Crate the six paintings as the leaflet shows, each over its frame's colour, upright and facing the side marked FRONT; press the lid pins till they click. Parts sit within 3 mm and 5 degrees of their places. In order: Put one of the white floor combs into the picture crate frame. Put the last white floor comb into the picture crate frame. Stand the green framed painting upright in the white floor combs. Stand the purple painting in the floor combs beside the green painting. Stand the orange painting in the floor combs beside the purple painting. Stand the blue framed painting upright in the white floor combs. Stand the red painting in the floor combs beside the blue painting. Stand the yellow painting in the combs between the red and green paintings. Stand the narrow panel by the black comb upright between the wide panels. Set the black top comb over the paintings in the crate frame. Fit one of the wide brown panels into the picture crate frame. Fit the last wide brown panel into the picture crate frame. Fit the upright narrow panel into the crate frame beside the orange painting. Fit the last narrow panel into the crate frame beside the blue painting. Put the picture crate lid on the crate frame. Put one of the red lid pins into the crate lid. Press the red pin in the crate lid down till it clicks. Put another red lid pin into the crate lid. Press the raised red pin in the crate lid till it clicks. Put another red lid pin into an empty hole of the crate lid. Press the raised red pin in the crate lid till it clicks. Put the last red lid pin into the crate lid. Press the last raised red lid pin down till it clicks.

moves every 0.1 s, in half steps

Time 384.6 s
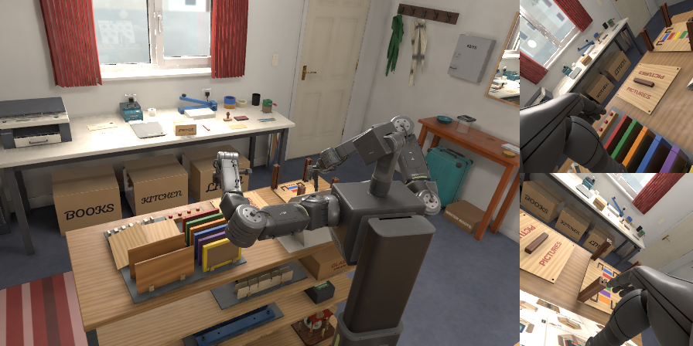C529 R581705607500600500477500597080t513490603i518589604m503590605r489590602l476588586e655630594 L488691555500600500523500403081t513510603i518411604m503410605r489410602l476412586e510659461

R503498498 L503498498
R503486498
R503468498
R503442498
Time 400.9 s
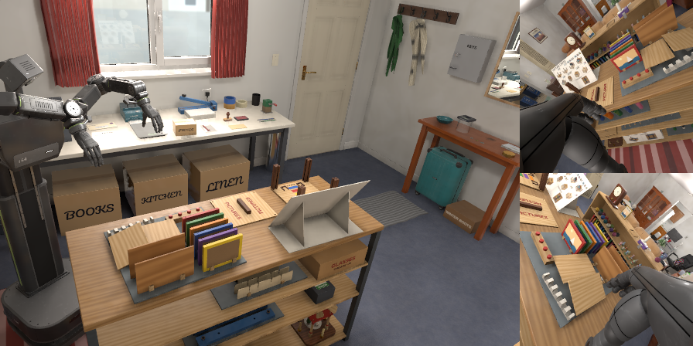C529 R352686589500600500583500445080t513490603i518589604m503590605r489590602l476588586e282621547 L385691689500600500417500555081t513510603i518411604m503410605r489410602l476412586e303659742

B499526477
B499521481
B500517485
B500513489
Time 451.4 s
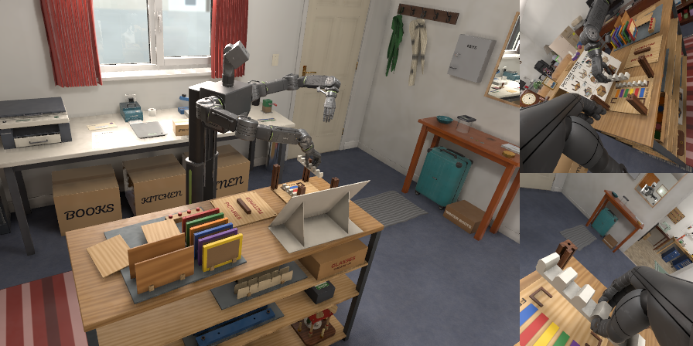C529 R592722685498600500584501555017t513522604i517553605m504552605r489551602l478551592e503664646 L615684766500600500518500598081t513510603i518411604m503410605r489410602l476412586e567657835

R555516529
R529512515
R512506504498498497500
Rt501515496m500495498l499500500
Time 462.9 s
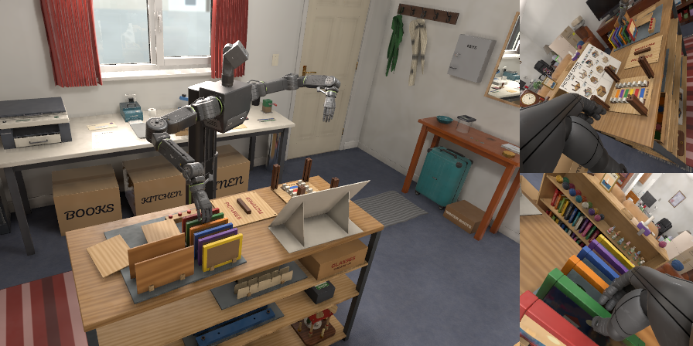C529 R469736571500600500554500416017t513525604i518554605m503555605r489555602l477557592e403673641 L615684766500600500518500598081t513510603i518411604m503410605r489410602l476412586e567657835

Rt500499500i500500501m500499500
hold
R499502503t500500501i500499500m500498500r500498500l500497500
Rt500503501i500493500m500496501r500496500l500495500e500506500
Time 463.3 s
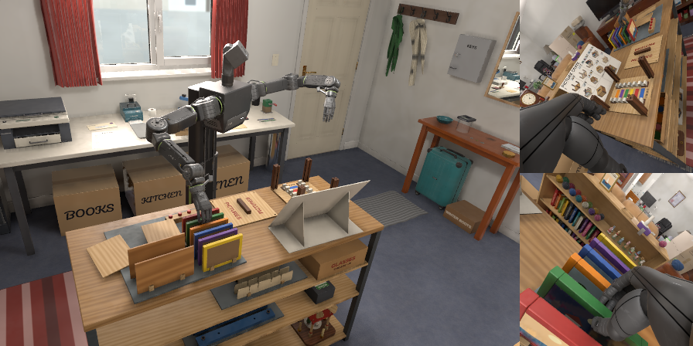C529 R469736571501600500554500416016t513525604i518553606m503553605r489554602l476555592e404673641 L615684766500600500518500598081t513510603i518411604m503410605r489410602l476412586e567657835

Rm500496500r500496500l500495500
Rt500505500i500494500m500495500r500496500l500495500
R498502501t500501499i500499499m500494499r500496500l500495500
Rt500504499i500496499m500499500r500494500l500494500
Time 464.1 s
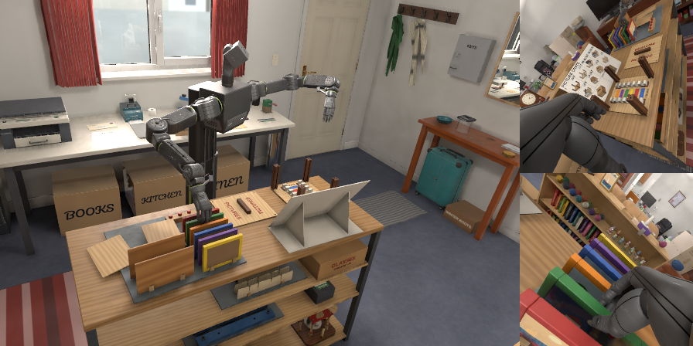C529 R469736571501600500554500416009t513527605i517548606m503549605r489548603l477545592e404674641 L615684766500600500518500598081t513510603i518411604m503410605r489410602l476412586e567657835

Rt501518494m500497498
Ri500490496
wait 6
R497488502
R497468502
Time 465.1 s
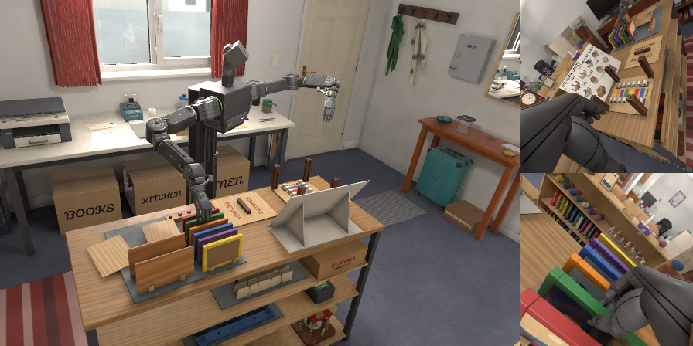C529 R468736571500600500555500416009t513527605i518548606m503549605r489548603l477544592e403674641 L615684766500600500518500598081t513510603i518411604m503410605r489410602l476412586e567657835

R498436501
R498406501
R499380503e493504507
R499364503e500500500
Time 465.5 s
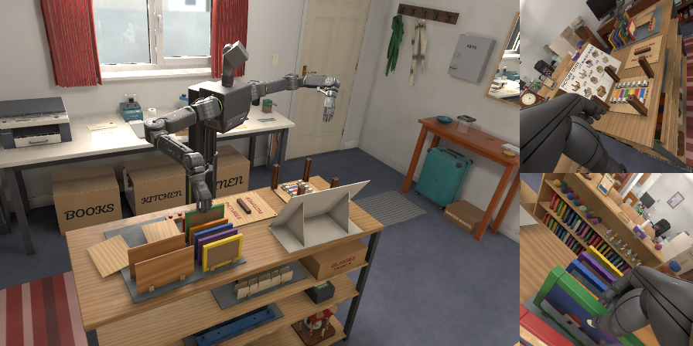C529 R468721571501600500554500416009t513527605i518548606m503549605r489548603l477544592e402674643 L615684766500600500518500598081t513510603i518411604m503410605r489410602l476412586e567657835

R501358504t501517494m500498500e505498497
R507362507
R528382517
R555410529
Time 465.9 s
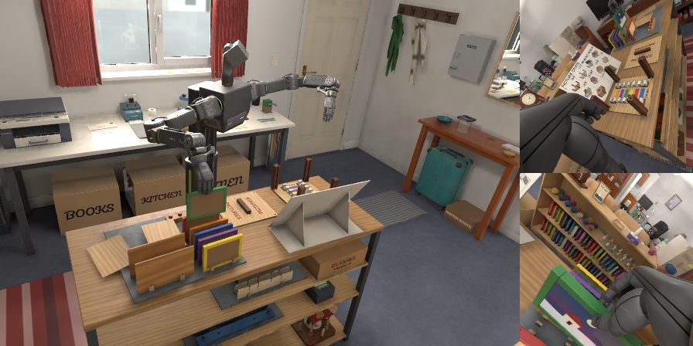C529 R471700572501600500554500416009t514527605i518549606m503549605r489547603l477544592e403673642 L615684766500600500518500598081t513510603i518411604m503410605r489410602l476412586e567657835

R585444542
R609470553500498500500
R623488563
R629496569
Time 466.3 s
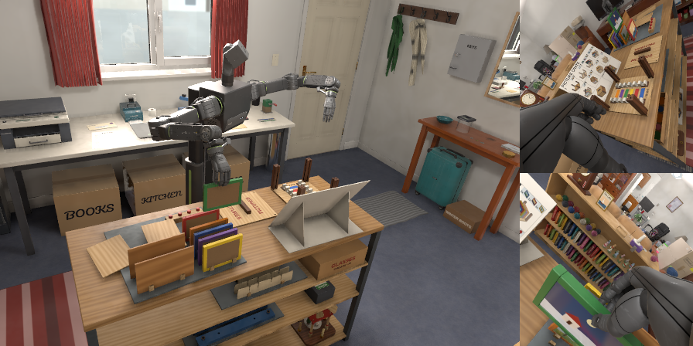C529 R488695580500600500555500416009t514527605i518549606m503549605r489547603l477544592e409669637 L615684766500600500518500598081t513510603i518411604m503410605r489410602l476412586e567657835

R629500573
R629500576t499517494r501496498
R626500580
R624500584500498500500
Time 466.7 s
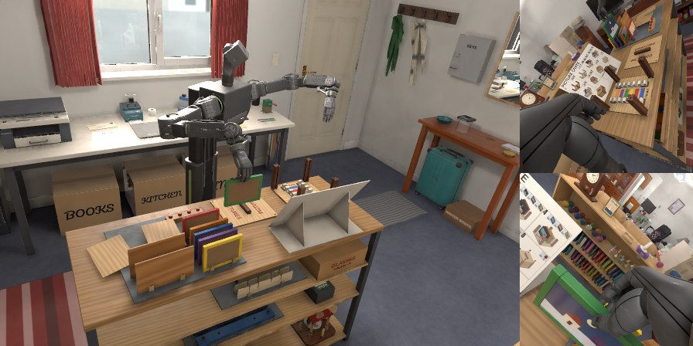C529 R509695592500600500555500416009t514527605i518549606m503549605r490547602l477544592e420663631 L615684766500600500518500598081t513510603i518411604m503410605r489410602l476412586e567657835

R622500588
R621500590e605456477
R618500593
R614498595e613452491
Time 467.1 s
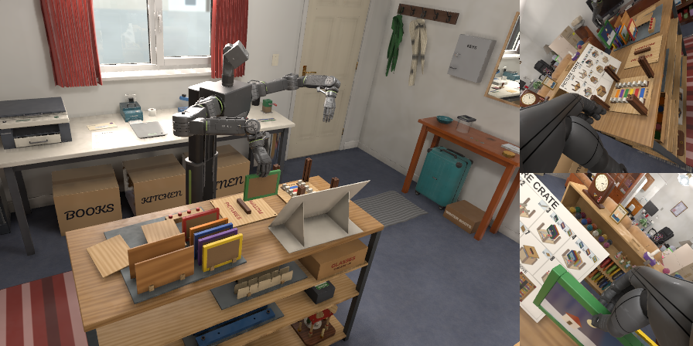C529 R528695605500600500555500417009t514527605i518549606m503549605r490547602l477544592e436657627 L615684766500600500518500598081t513510603i518411604m503410605r489410602l476412586e567657835

R611498600e615438501
R607500602e619432511
R604500604502498499500e622426523
R602500605e623432532
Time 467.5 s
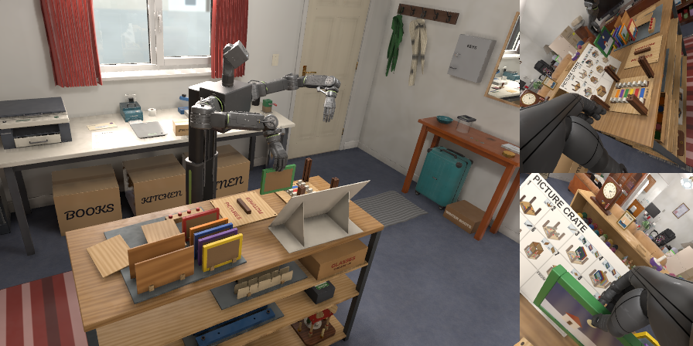C529 R546695621500600500556500417009t514527605i518549606m503549605r490547602l477544592e455647627 L615684766500600500518500598081t513510603i518411604m503410605r489410602l476412586e567657835

R600498609e624432543
R597498611e621444550
R592498615e621454557
R588500617e617454569
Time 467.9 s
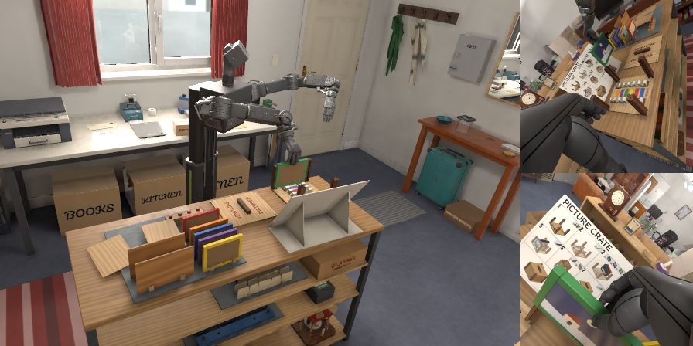C529 R562695639500600501556501417009t514527605i518549606m503549605r490547602l477544592e474638634 L615684766500600500518500598081t513510603i518411604m503410605r489410602l476412586e567657835

R586500621t498516494m501498499r500496498e614462576
R583500623e609462586
R579500625e604468594
R575500626e597480594
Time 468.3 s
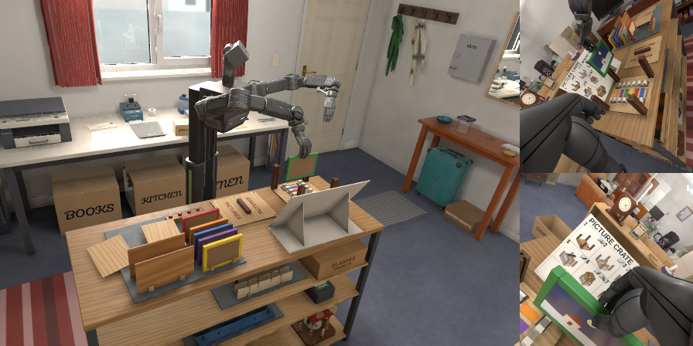C529 R576695658500600501556501417009t513527605i518549606m504549605r490547602l477544592e492632647 L615684766500600500518500598081t513510603i518411604m503410605r489410602l476412586e567657835

R567504621500498500500e587494589
R557508609e576506580
R542514583e557512561
R526516555
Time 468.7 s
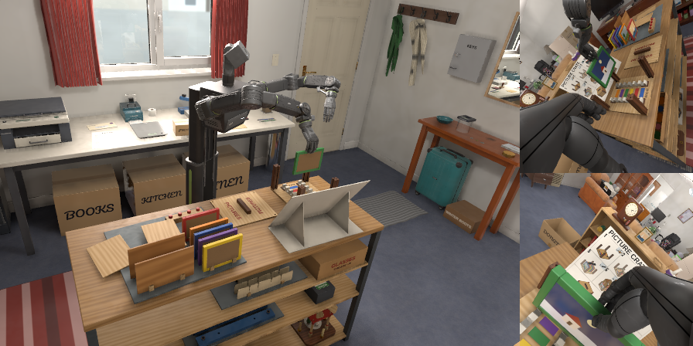C529 R586696675499600500557501418009t513527605i518549606m504549605r490547602l477544592e505632660 L615684766500600500518500598081t513510603i518411604m503410605r489410602l476412586e567657835

R512514530
hold
hold
hold
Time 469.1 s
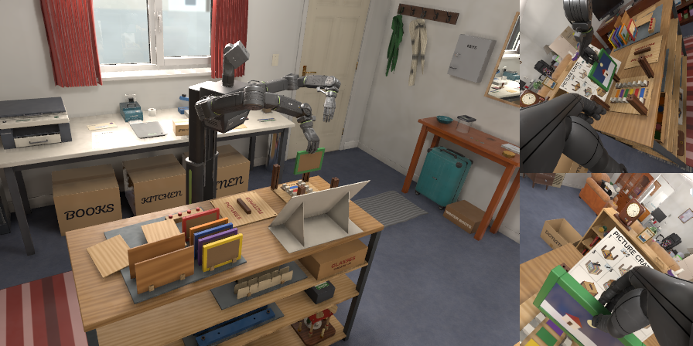C529 R587698677500600501557501418009t513527605i518549606m504549605r490547602l477544592e508633663 L615684766500600500518500598081t513510603i518411604m503410605r489410602l476412586e567657835

hold
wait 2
R495498496
hold
R493498497
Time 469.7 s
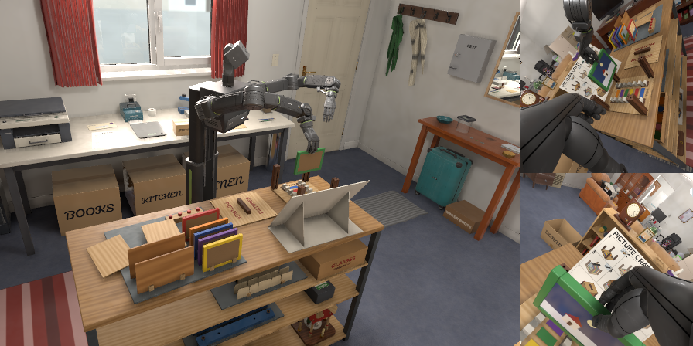C529 R587698677500600501557501418009t513527605i518549606m504549605r490547602l477544592e508633662 L615684766500600500518500598081t513510603i518411604m503410605r489410602l476412586e567657835

hold
hold
hold
R496514498501500497500
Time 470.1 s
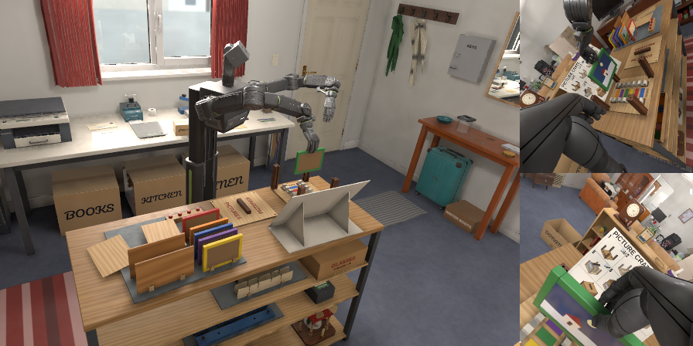C529 R587698677500600501557501418009t513527605i518549606m504549605r490547602l477544592e508633662 L615684766500600500518500598081t513510603i518411604m503410605r489410602l476412586e567657835

R498528497501502497500
R498554497502502496500
R498574497502502496500
R497594499501502497500e521540503
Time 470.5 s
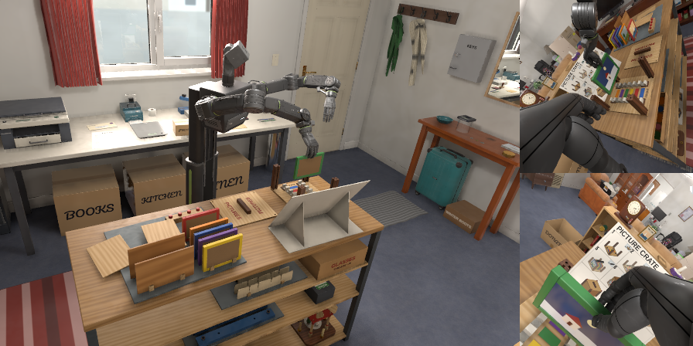C529 R587706677501600501556500417009t513527605i518549606m504549605r490547602l477544592e509637661 L615684766500600500518500598081t513510603i518411604m503410605r489410602l476412586e567657835

R496604498e525548505
R497602499e524548508
R497592499e519556500
R496574501e514554496
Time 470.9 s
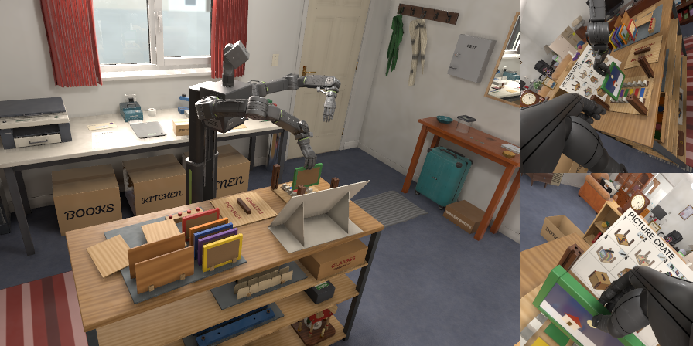C529 R587722677502600501556500417009t513527605i518549606m504549605r490547602l477544592e513645662 L615684766500600500518500598081t513510603i518411604m503410605r489410602l476412586e567657835

R496554501e510548493
R494532499
hold
R496506501
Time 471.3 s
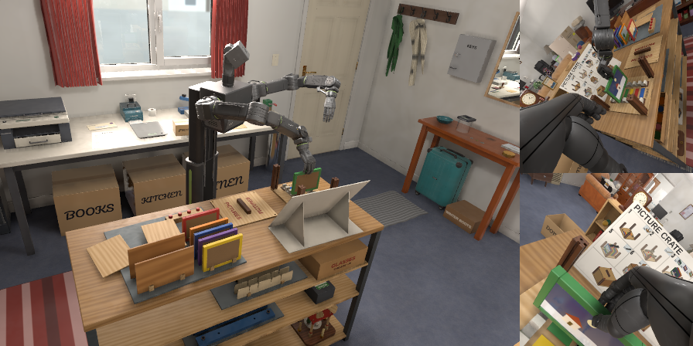C529 R587727676502600501556500417009t513527605i518549606m504549605r490547602l477544592e514651661 L615684766500600500518500598081t513510603i518411604m503410605r489410602l476412586e567657835

hold
hold
R497500499
hold
R496504498501500497500
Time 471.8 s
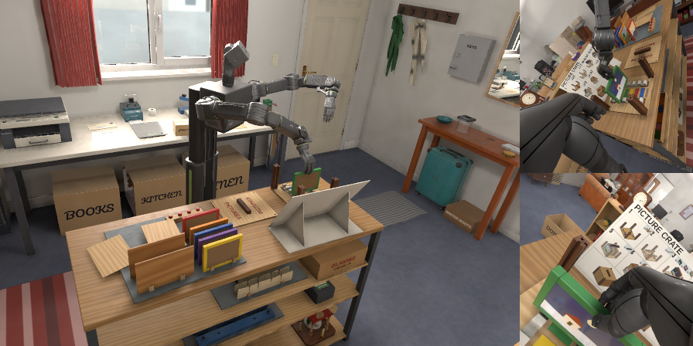C529 R587727677502600501556500417009t513527605i518549606m504549605r490547602l477544592e514651661 L615684766500600500518500598081t513510603i518411604m503410605r489410602l476412586e567657835

R496510498
R497520499
R497528499
R497530499
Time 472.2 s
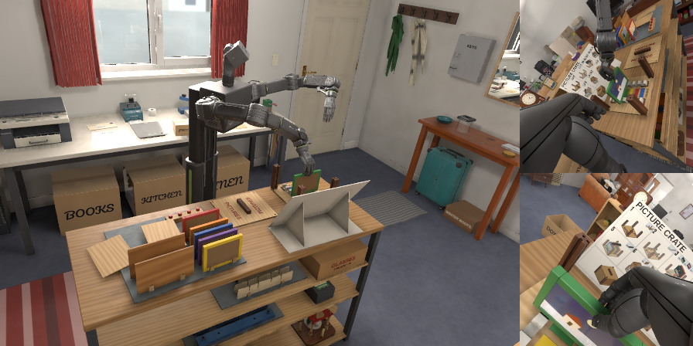C529 R587731677503600501556500417009t513527605i518549606m504549605r490547602l477544592e514653661 L615684766500600500518500598081t513510603i518411604m503410605r489410602l476412586e567657835

R497528499
R497520499
hold
hold
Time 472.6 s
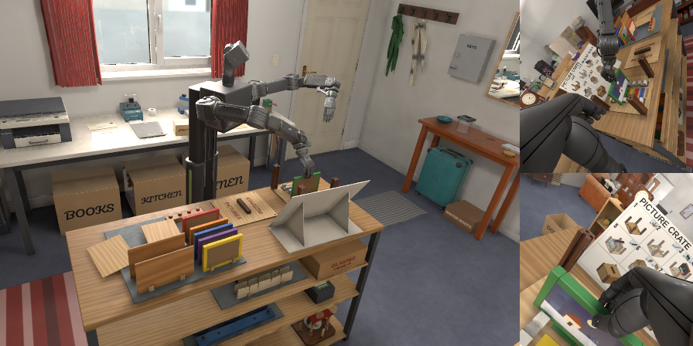C529 R587734677503600501556499417009t513527605i518549606m504549605r490547602l477544592e515655661 L615684766500600500518500598081t513510603i518411604m503410605r489410602l476412586e567657835

hold
Rt499512496i499492497m500499499
Rt500504499i499497499m500499500r500499499
Rt500499500i500501500m500501500r500501500l500501500
Rt500499500i500502500m500502500r500502500l500502500
Rt500499500i501502500m500503500r500502500l500503500
Rt500498500i500502500m500503500r500503500l500503500
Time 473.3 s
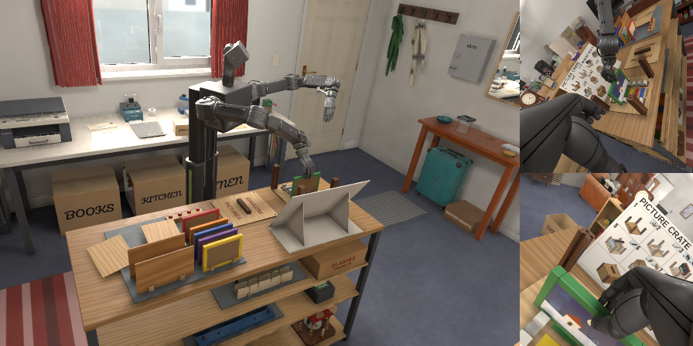C529 R587734677503600501556500417014t513525605i518551606m504551605r490549602l477546592e515655661 L615684766500600500518500598081t513510603i518411604m503410605r489410602l476412586e567657835

Rt500496499i500506499m500505500r500507500l500506500
Rt499497499l500508500
Rt499499500i500504500
Rt499501500i499501500l500507500
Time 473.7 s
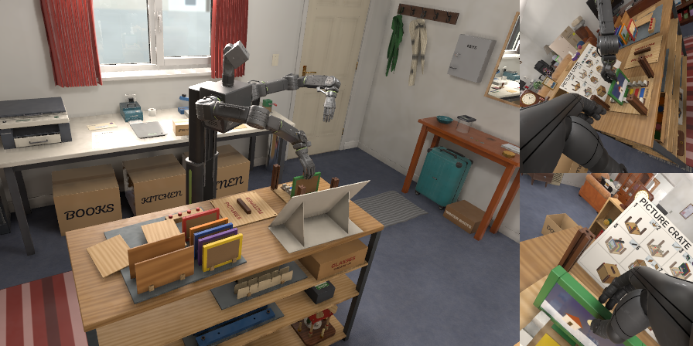C529 R587734677503600501556500417021t513522604i518556605m504555605r490556602l477554592e515655661 L615684766500600500518500598081t513510603i518411604m503410605r489410602l476412586e567657835

Rl500504500
R496486498t500501500
R492468495
R485450484e480458484
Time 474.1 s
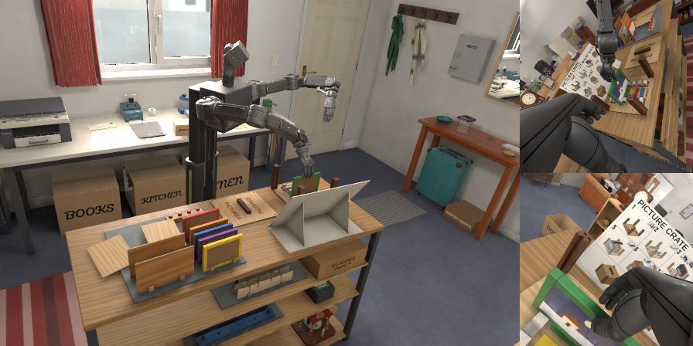C529 R587731676503600501556499417020t512523604i517556605m504556605r490556602l477557592e514654660 L615684766500600500518500598081t513510603i518411604m503410605r489410602l476412586e567657835

R471440466
R449444440
R431456416t500499500i500501500m499501500r500501500l500501500
R416472397e416462423
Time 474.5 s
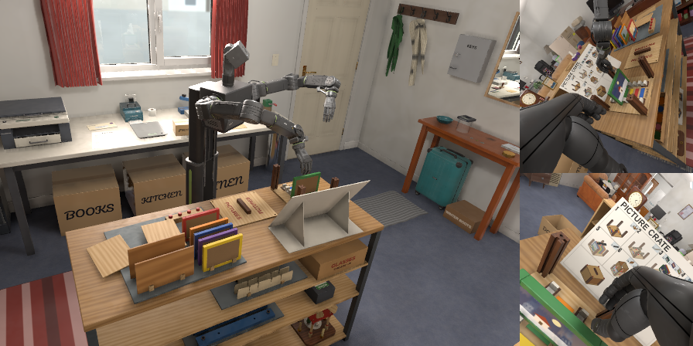C529 R580722667503600501556499417021t512523604i517556605m503556605r490556602l477558592e507647653 L615684766500600500518500598081t513510603i518411604m503410605r489410602l476412586e567657835

R410486387499502503500e406470423
R405494383
R405500383e390506419
R405502383e379516421
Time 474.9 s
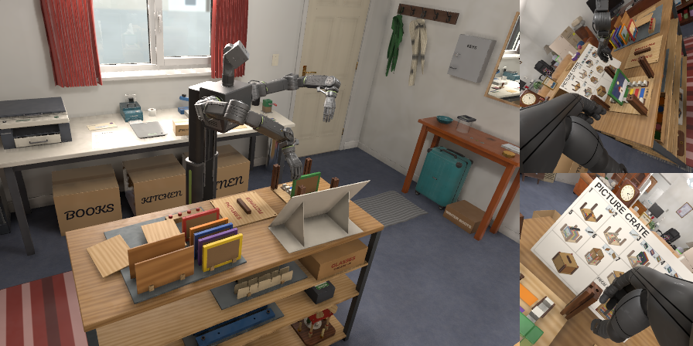C529 R565721648502600501555500417022t512522604i517557605m503556605r489557602l477558592e491644640 L615684766500600500518500598081t513510603i518411604m503410605r489410602l476412586e567657835

R404502381e373534426
R404502381e370536437
R402502380e367548446
R404502381e368544459
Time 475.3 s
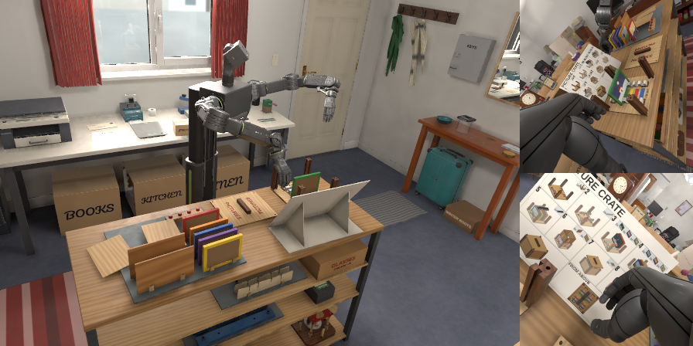C529 R550721630502600501555500417022t512522604i517557605m503556605r489557602l477558592e470650629 L615684766500600500518500598081t513510603i518411604m503410605r489410602l476412586e567657835

R404502381e372544472
R404502381e381542482
R404502381498500501500e385534492
R404502381e399526499
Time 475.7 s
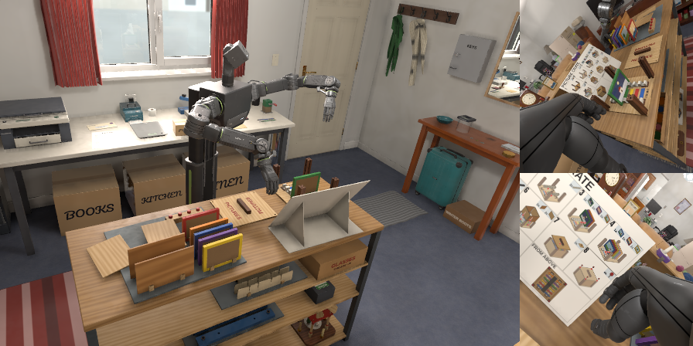C529 R535721611502600501555500417022t512522604i517557605m503556605r489557602l477558592e450657625 L615684766500600500518500598081t513510603i518411604m503410605r489410602l476412586e567657835

R404502381498502501500
R404502381
R405504383
R405502383498500501500
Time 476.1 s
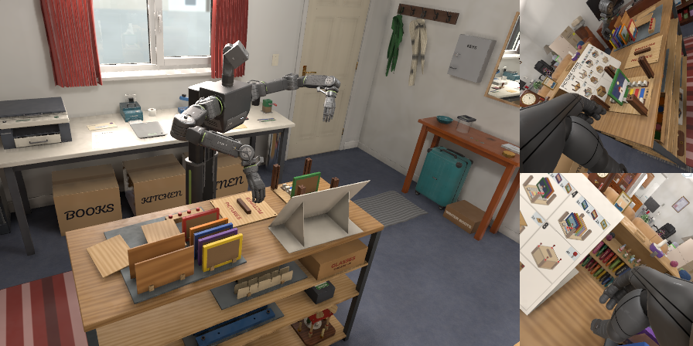C529 R520721592501600501555500416022t512522604i517557605m503556605r489557602l477558592e435661627 L615684766500600500518500598081t513510603i518411604m503410605r489410602l476412586e567657835

R405502383
R404502381
R405502383498502501500
R405502383
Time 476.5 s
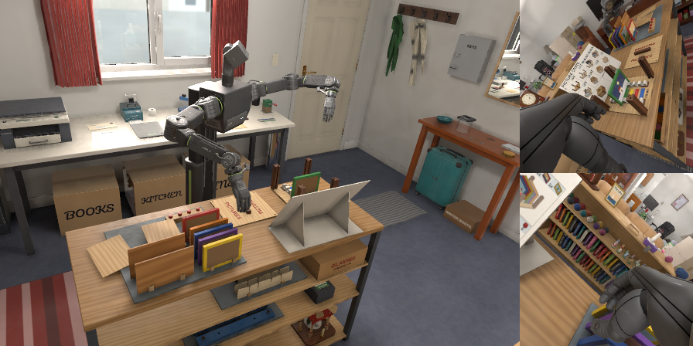C529 R505721573501600501555501416022t512522604i517557605m503556605r489557602l477558592e427664628 L615684766500600500518500598081t513510603i518411604m503410605r489410602l476412586e567657835

R405500383
R406502385
R408504388
R421516404497500502500
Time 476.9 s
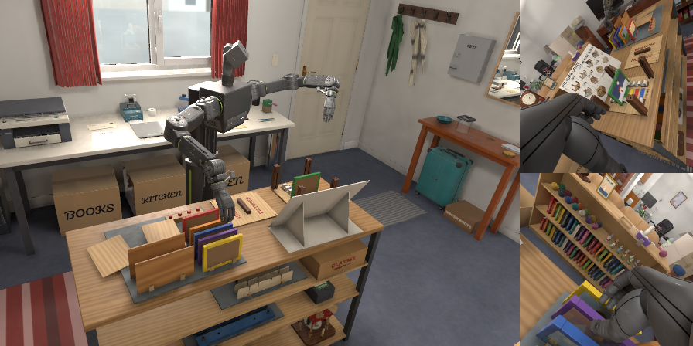C529 R490722554501600501554501416022t512522604i517557605m503556605r489557602l477558592e427665628 L615684766500600500518500598081t513510603i518411604m503410605r489410602l476412586e567657835

R438526423
R461538451
R478542474
R491532489
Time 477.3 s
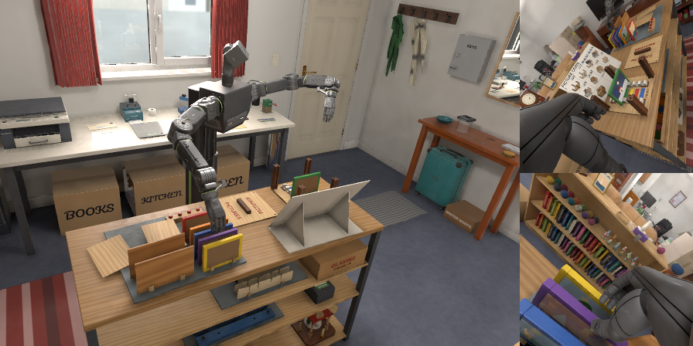C529 R484727546500600501554501416022t512522604i517557605m503556605r489557602l477558592e432666627 L615684766500600500518500598081t513510603i518411604m503410605r489410602l476412586e567657835

hold
hold
hold
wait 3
R501502504
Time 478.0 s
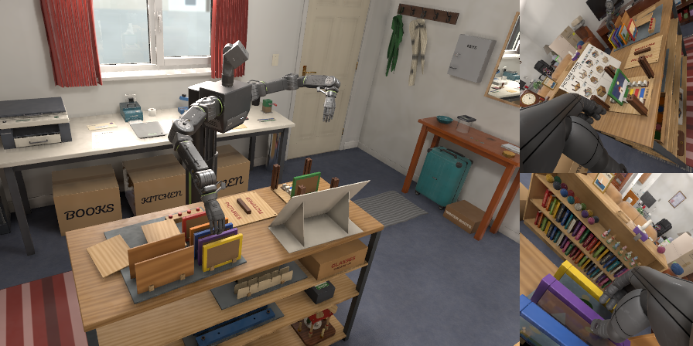C529 R484729546500600500554500416022t512522604i517557605m503556605r489557602l477558592e433667627 L615684766500600500518500598081t513510603i518411604m503410605r489410602l476412586e567657835

R502500506
hold
hold
hold
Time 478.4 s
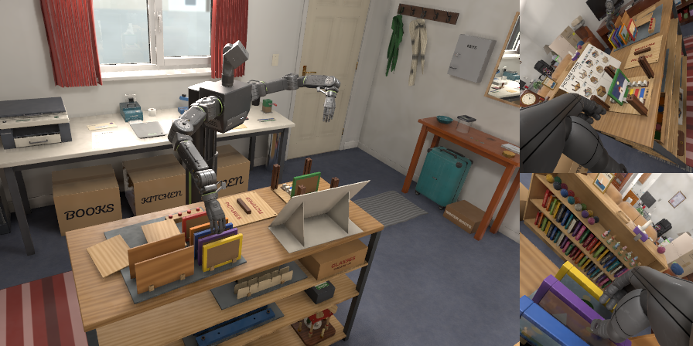C529 R484729546500600500554500416022t512522604i517557605m503556605r489557602l477558592e433667627 L615684766500600500518500598081t513510603i518411604m503410605r489410602l476412586e567657835

R501512502
R502522499
R503532498499500498500
R502536499t500502500i500498500m500498500r500498500l500498500
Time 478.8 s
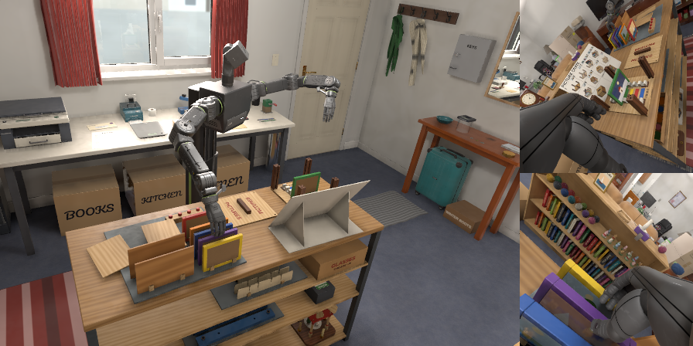C529 R484732546500600500554500416022t512522604i517557605m503556605r489557602l477558592e434668627 L615684766500600500518500598081t513510603i518411604m503410605r489410602l476412586e567657835

R501534502t501505499m500499500
R498528501t500502500m500498500
R499518503t500504499i500498499
Rt501508498i500495499m501498499
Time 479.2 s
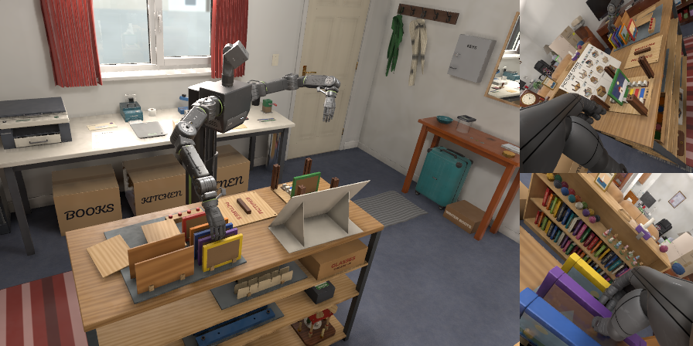C529 R485736546500600500554499416016t513526604i517554605m503554605r490555602l477557592e436669626 L615684766500600500518500598081t513510603i518411604m503410605r489410602l476412586e567657835

Rt500499500i501500500m501500500
Rt500499501i500500501m500498501r500498500l499497500
Rt500496501i500502500m500497500r500496500l499495500
R498502501m500496500r500496500
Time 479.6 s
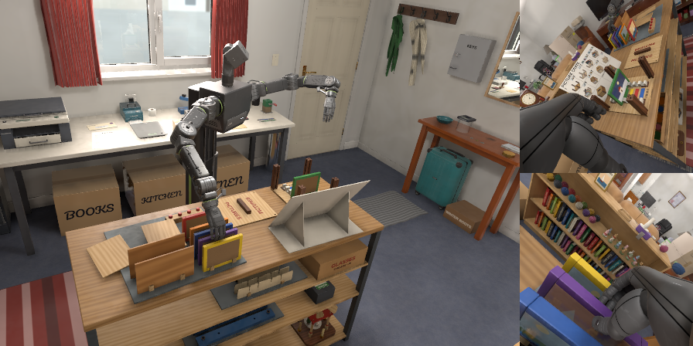C529 R485736546500600500554499416015t513525604i518554605m503552605r490552602l477553592e436669626 L615684766500600500518500598081t513510603i518411604m503410605r489410602l476412586e567657835

Rt500498500i500501500m500495500r500495500l500494500
Rm500496500r500495500l500494500
Ri500501500m500495500r500495500l500494500
Rt500502500m500499500r500498500l500498500
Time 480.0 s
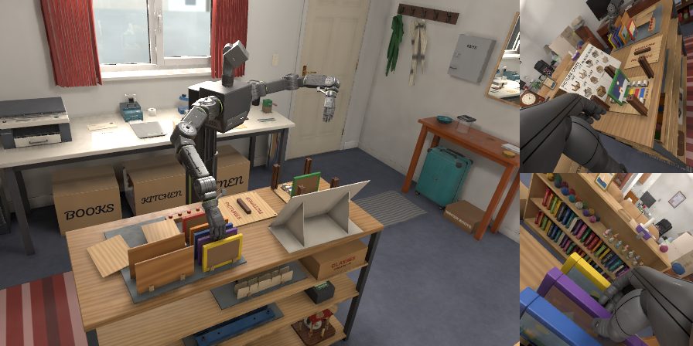C529 R485736546500600500554499416016t513523604i518555605m504547605r489547602l476546592e436669626 L615684766500600500518500598081t513510603i518411604m503410605r489410602l476412586e567657835

Rt501508498i500497499m500500499l500501500
Rt501515496i500494499m500499499r500499500
Rt501516495i500493498m500497498r500498499
Rt501513496m500495498r501496498
